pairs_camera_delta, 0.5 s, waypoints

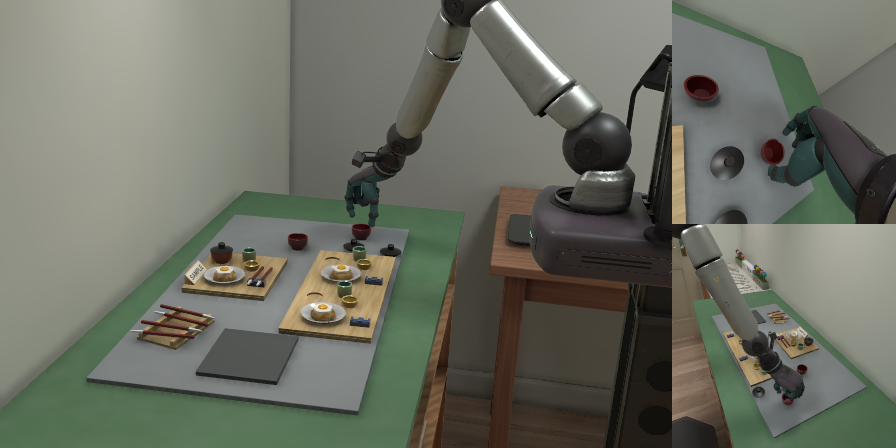R 59 -18 1889, -2 94 34, -61 -29 74, 36, tips 15 12 124, 15 81 125, 6 44 74, -10 40 66, -22 39 60. Base. Camera 689, 3 -94 -34

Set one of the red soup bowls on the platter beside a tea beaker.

position x=+0 y=+24 z=+7 rotation rx=-0.1 ry=-0.1 rz=+0.4 grip=-1 thumb thumb_x=+0 thumb_y=+1 thumb_z=+0 index index_x=+0 index_y=+0 index_z=+0 middle middle_x=+0 middle_y=+0 middle_z=-1 ring ring_x=+0 ring_y=+0 ring_z=+0 little little_x=+0 little_y=+0 little_z=-1
